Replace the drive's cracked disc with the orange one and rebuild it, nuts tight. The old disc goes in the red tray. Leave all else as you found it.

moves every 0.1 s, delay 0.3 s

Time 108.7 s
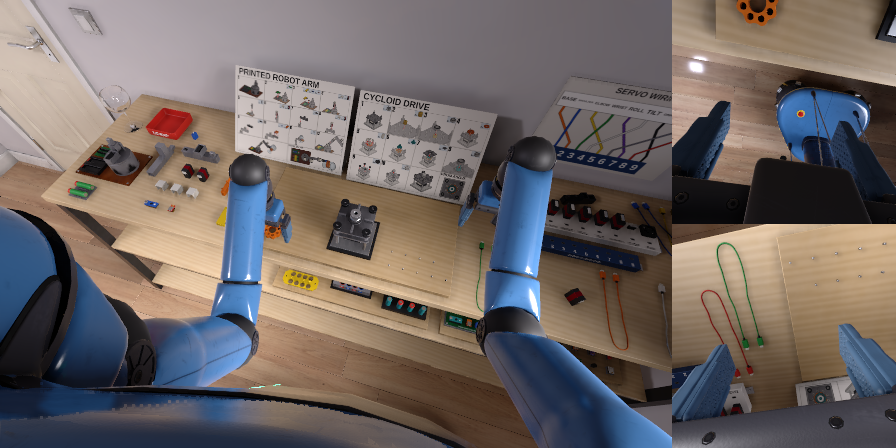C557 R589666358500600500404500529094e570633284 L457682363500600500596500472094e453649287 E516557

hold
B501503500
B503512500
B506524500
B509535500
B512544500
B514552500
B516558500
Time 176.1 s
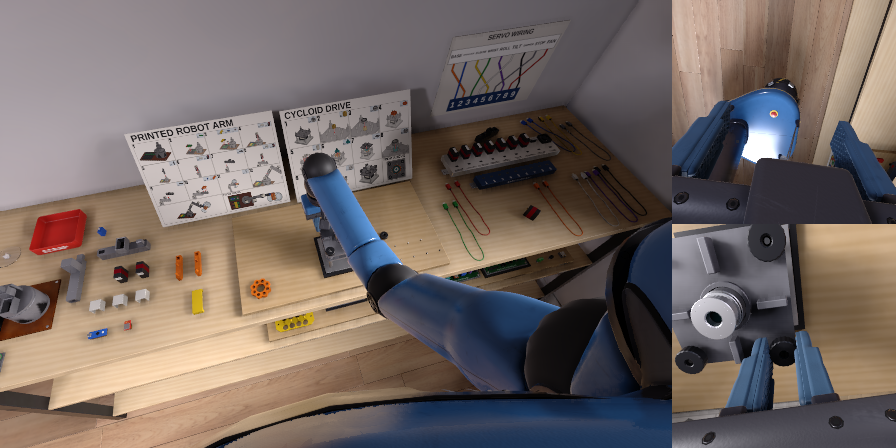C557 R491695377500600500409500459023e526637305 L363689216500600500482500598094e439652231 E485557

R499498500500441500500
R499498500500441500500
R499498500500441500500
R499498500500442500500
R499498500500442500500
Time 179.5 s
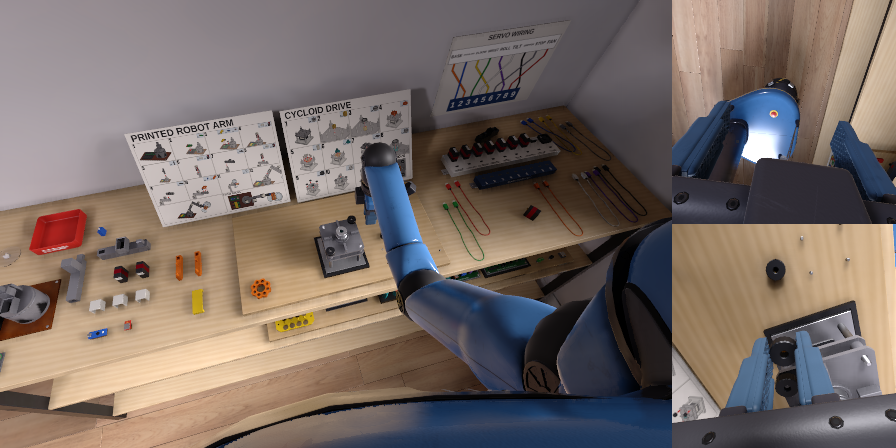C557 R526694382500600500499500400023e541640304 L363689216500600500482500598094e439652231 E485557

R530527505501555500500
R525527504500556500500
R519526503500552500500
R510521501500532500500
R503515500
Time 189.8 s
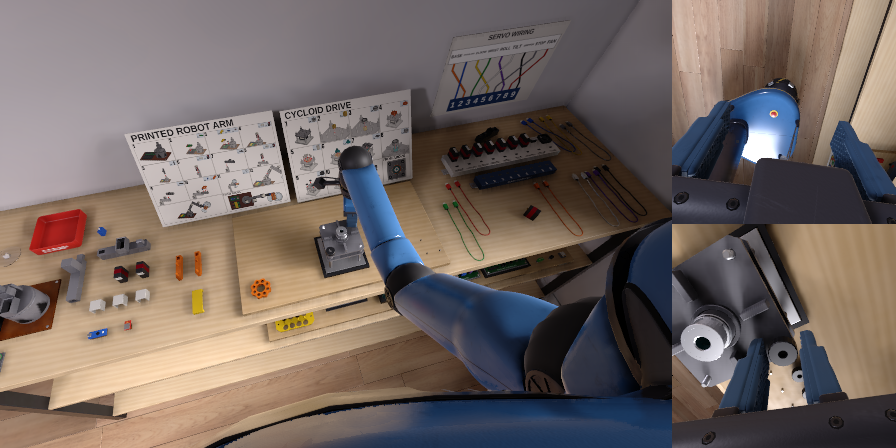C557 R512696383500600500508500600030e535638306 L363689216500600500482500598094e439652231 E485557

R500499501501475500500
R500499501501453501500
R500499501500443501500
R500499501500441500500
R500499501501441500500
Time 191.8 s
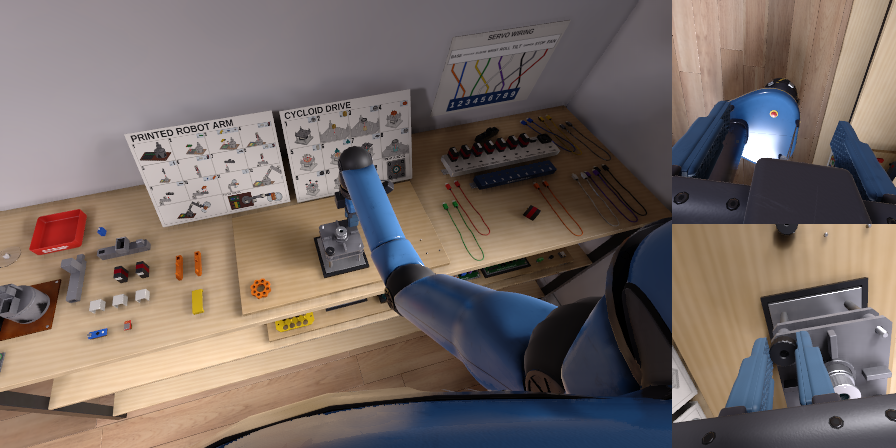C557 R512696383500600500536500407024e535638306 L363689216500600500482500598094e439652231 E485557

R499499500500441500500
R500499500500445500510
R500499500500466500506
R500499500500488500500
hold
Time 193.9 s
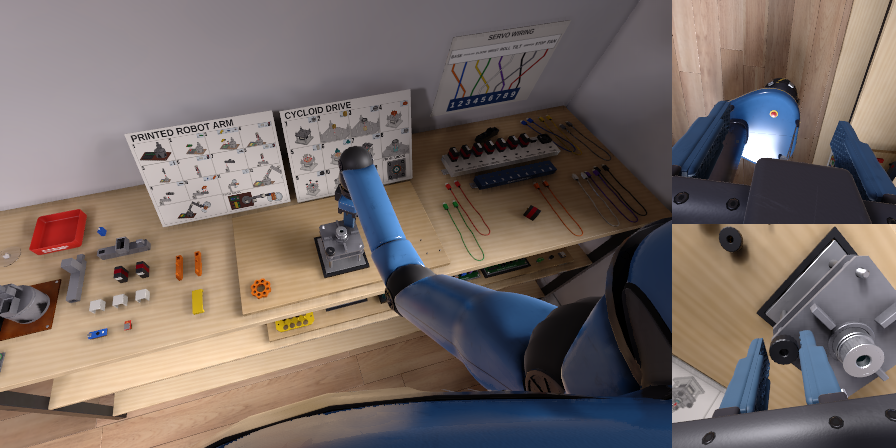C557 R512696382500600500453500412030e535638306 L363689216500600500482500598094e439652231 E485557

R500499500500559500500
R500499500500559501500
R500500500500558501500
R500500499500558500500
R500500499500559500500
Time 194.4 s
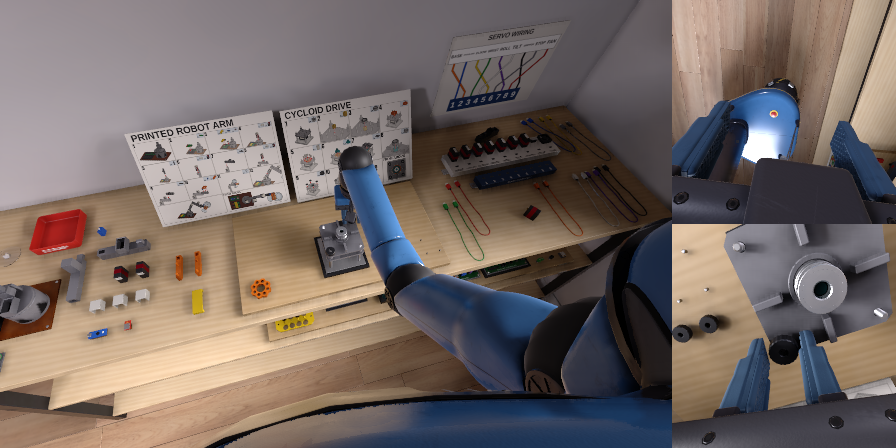C557 R512696383500600500400500504030e535638306 L363689216500600500482500598094e439652231 E485557

R500500500500559500500
R500500500500559500500
R500499500500554500470
R500499500500533500500
R500499500500512500500
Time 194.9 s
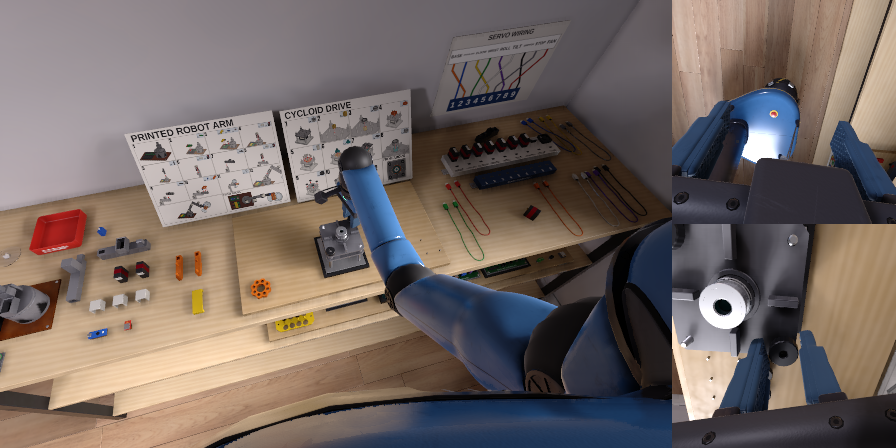C557 R512696382500600500461500592030e535638306 L363689216500600500482500598094e439652231 E485557

hold
hold
hold
R501500500501495500500
R501500500501475500500
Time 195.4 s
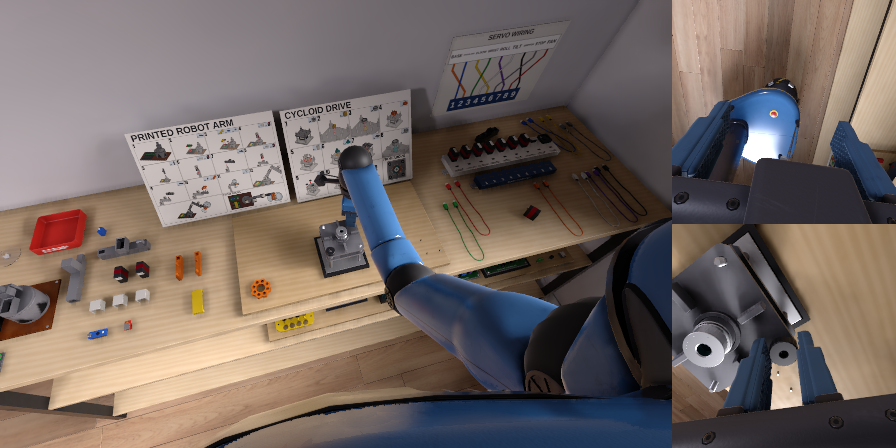C557 R511695382500600500512500599024e535638306 L363689216500600500482500598094e439652231 E485557

R501500500500453500500
R500500501500443500500
R500500501500442500500
R500500501500442500500
R500500501500441500500
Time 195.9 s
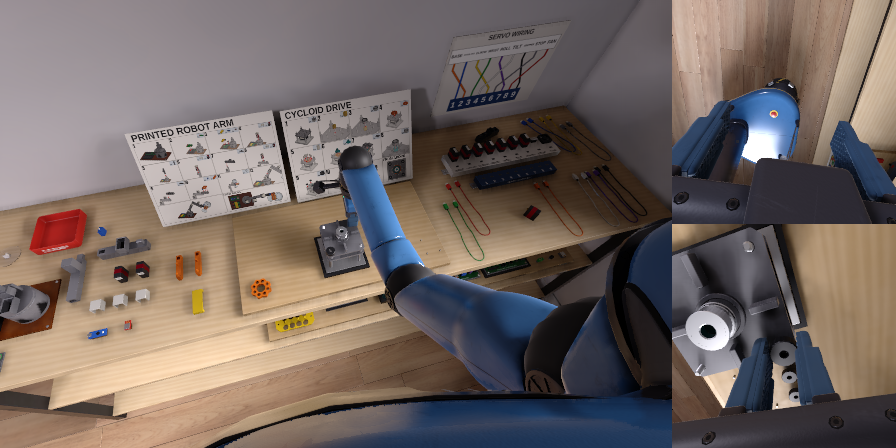C557 R512695382500600500475500597024e535638306 L363689216500600500482500598094e439652231 E485557

R500500501500441500500
R500500501500441500500
R500500501500441500500
R500500501500442500500
R500500501500442500500
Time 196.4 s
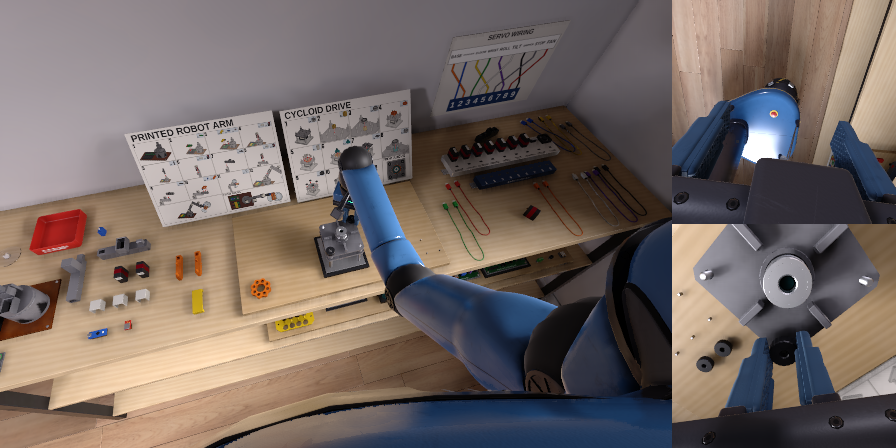C557 R512695382500600500402500519024e535638306 L363689216500600500482500598094e439652231 E485557

R500500501500441500500
R499500501500441500500
R499500501500441500500
R499500501500441500500
R499500501500442500500
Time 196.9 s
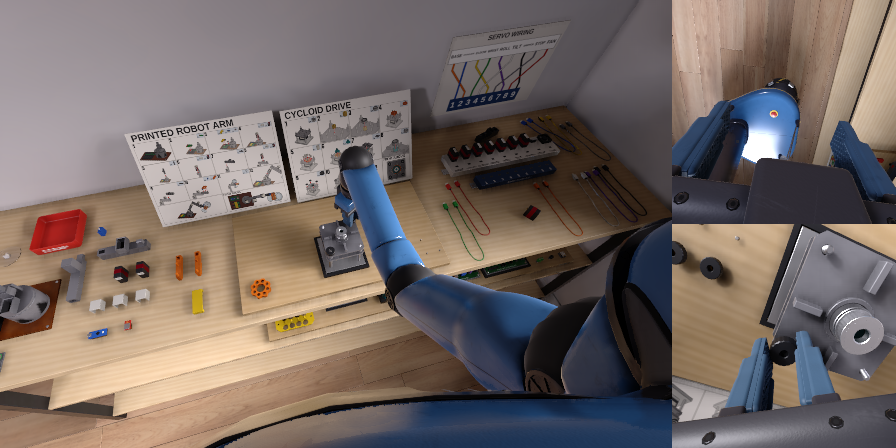C557 R512695382500600500440500420024e535638306 L363689216500600500482500598094e439652231 E485557

R499500501500441500500
R499500500500441500500
R499500500500441500500
R499500500500441500500
R499500500500441500500
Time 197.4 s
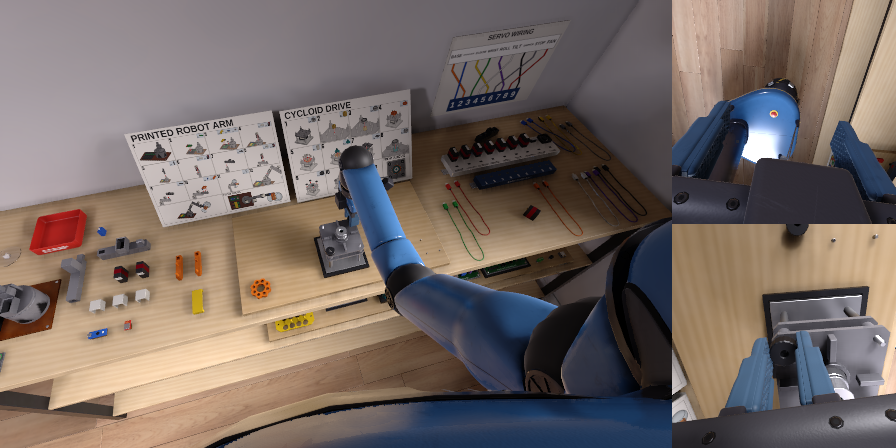C557 R512695383500600500546500411024e535638306 L363689216500600500482500598094e439652231 E485557

R499500500500445500510
R500500500500466500506
hold
hold
hold
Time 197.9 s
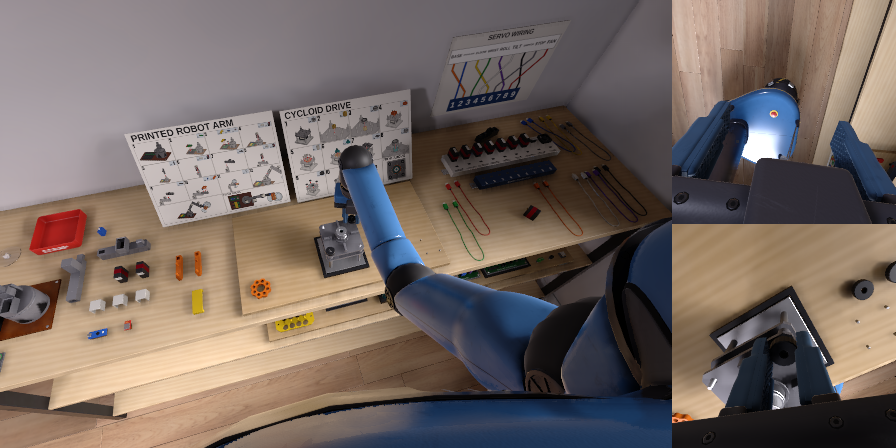C557 R512695383500600500600500501024e535638306 L363689216500600500482500598094e439652231 E485557

hold
hold
hold
R500500500500525500500
R500500500500550500500
R500500500500558500500
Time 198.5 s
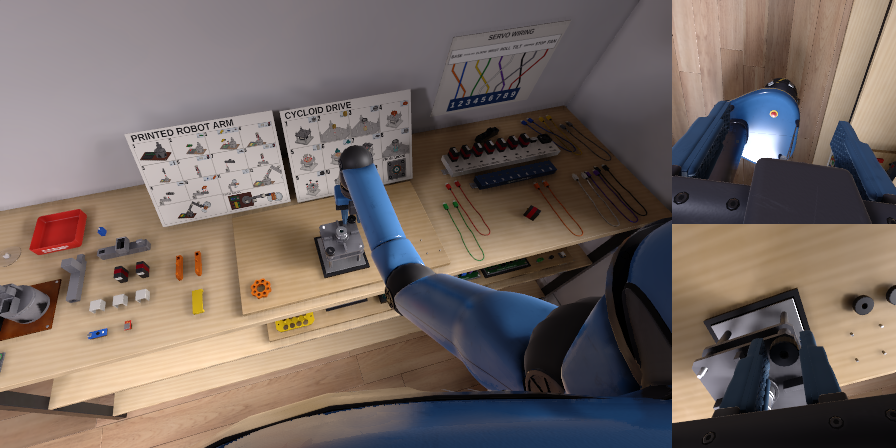C557 R512695383500600500599500511030e535638306 L363689216500600500482500598094e439652231 E485557

R500499500500558500500
R500499499500558500500
R500500499500559500500
R500500500500559500500
R500500500500559500500
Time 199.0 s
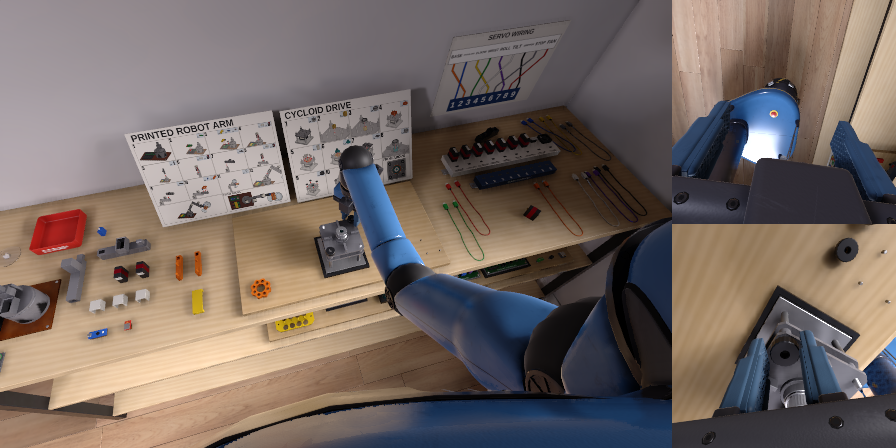C557 R512695383500600500576500435030e535638306 L363689216500600500482500598094e439652231 E485557

R500500500500559500500
R500500500500558500500
R500499500500558500500
R500499500500559500500
R500500500500559500500
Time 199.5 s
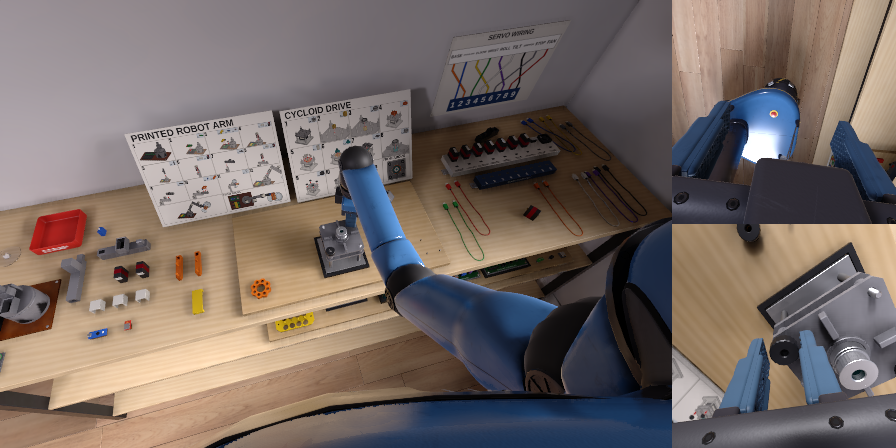C557 R512695382500600500474500404030e535638306 L363689216500600500482500598094e439652231 E485557

R500500500500558500500
R500500500500559500500
R500500500500559501500
R500500500500558501500
R501499500500558500500
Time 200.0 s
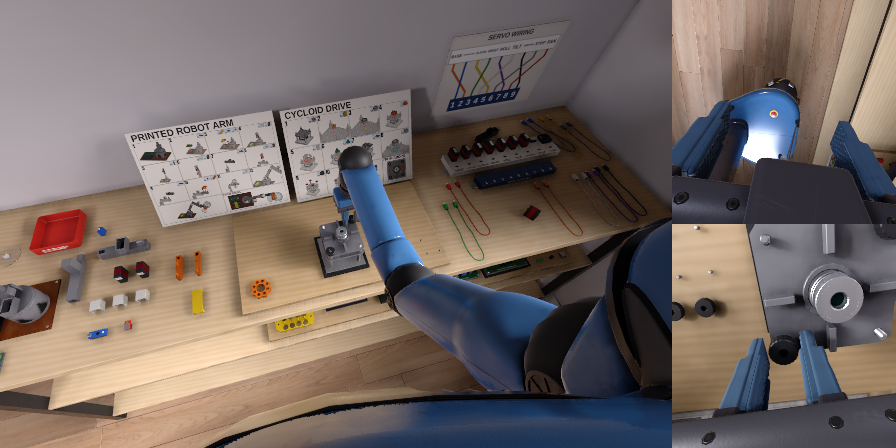C557 R512695383500600500402500482030e535638306 L363689216500600500482500598094e439652231 E485557

R500499500500559500500
R500500499500559500500
R500500499500559500500
R500500500500554500470
R500500500500533500500
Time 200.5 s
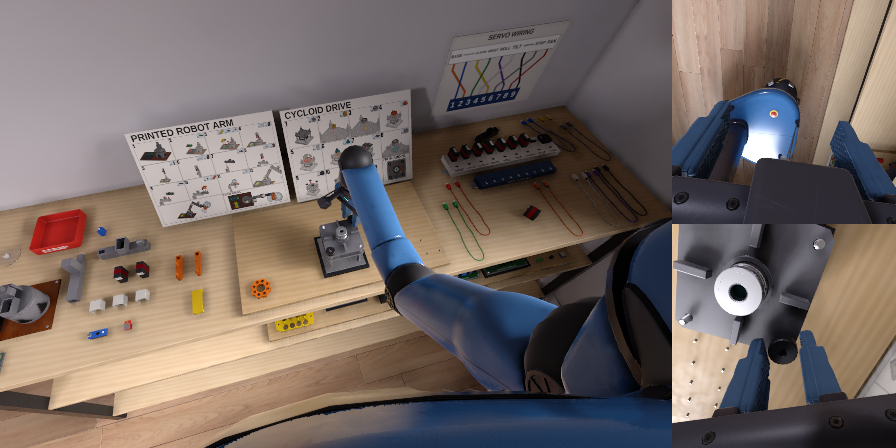C557 R512695383500600500441500581030e535638306 L363689216500600500482500598094e439652231 E485557

R500500500500512500500
hold
R500499500500496500500
R500499500500475500500
R500499500501452500500
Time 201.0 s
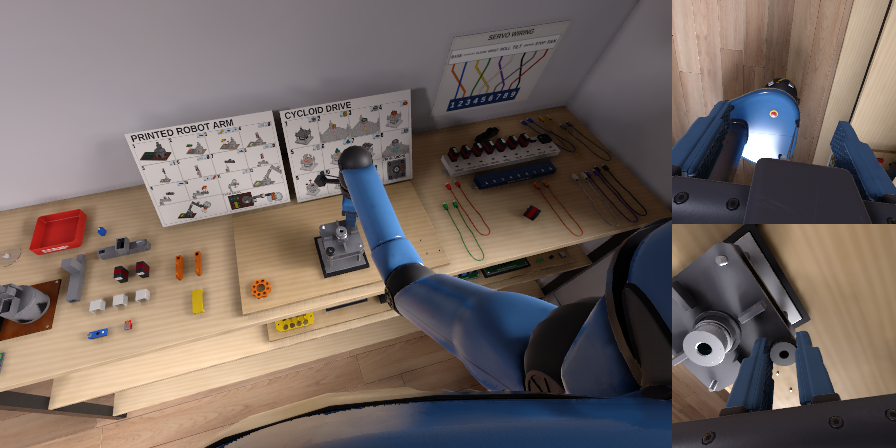C557 R512695383500600500512500599023e535638306 L363689216500600500482500598094e439652231 E485557

R500499501501443500500
R500499501500442500500
R500499501500441500500
R500499501500441500500
R500499501500441500500
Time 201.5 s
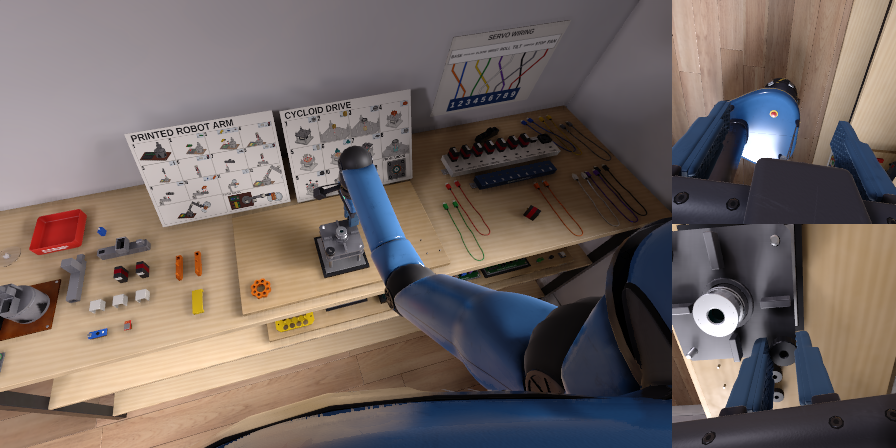C557 R512695382500600500454500589023e535638306 L363689216500600500482500598094e439652231 E485557

R500499501500441500500
R500499501500442500500
R500499501500442500500
R500499501500441500500
R500499501500441500500
